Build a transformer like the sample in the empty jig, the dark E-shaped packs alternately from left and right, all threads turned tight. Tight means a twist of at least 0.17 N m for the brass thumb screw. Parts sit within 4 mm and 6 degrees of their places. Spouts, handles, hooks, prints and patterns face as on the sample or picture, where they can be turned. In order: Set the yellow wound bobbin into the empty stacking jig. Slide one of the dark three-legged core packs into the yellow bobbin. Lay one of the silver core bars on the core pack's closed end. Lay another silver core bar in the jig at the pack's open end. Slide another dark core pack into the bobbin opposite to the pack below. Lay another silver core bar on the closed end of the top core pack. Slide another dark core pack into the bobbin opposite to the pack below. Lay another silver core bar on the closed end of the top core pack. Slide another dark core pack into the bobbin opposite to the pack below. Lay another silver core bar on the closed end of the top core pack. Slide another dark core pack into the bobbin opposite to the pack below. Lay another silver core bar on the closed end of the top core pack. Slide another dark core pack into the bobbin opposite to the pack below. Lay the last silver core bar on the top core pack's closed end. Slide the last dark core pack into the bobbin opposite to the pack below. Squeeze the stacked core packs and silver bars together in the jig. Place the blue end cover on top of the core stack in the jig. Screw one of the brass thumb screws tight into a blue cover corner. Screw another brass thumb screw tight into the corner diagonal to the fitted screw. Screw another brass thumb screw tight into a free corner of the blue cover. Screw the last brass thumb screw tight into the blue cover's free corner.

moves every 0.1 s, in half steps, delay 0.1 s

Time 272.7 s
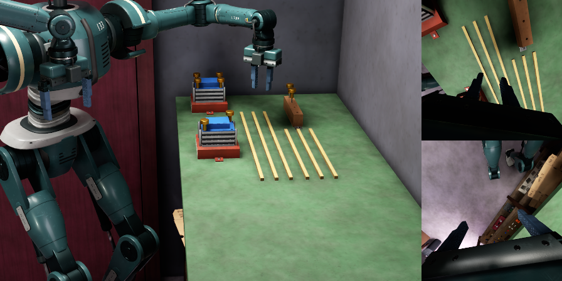C523 R411643635499600500565500576110e342568613 L541667757500600501590501456037e490618810

L569500585500432498500
L569500585500434498500
L569502585500434498500
L565510579500438498500
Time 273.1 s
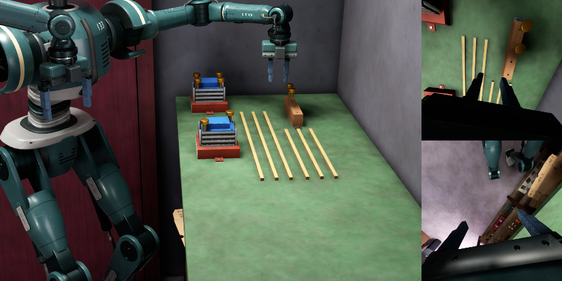C523 R411643635499600500565500576110e342568613 L555667775500600500600500504037e489618811

L559520573500444498500
L547530557500456500500
L535538540502468500500
L518536520502484498500
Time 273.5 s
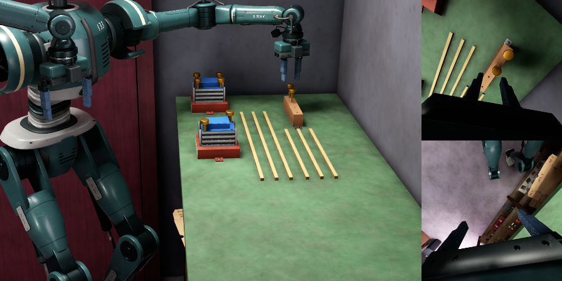C523 R411643635499600500565500576110e342568613 L566671789500600499591501540037e493620807

L506526506
L500512500500500500500
L500504498
hold
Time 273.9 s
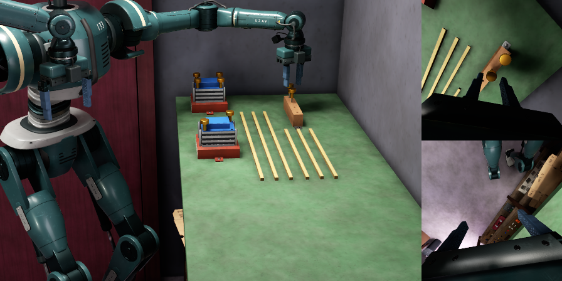C523 R411643635499600500565500576110e342568613 L568676791500600500589500545037e494621806

hold
L500508498
L500518498
L500522498
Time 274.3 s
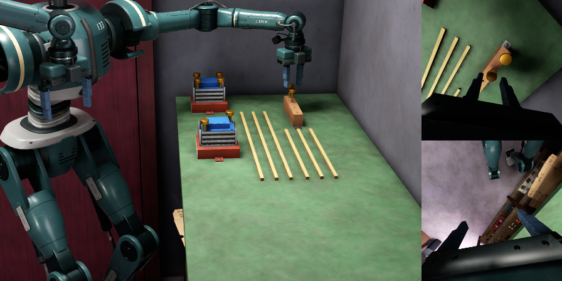C523 R411643635499600500565500576110e342568613 L568677791500600500589500545037e494621805

L500518498
L500516500
L500516500
hold
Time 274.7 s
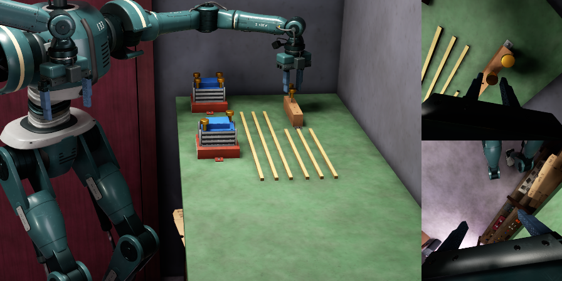C523 R411643635499600500565500576110e342568613 L568681791500600500589500545037e494622805

hold
L500500500
L500500500500500500474
hold
hold
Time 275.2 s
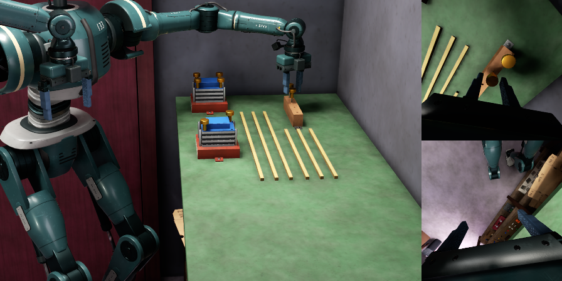C523 R411643635499600500565500576110e342568613 L568682791500600500589500545033e494622805

hold
hold
hold
L500492500
L500478500
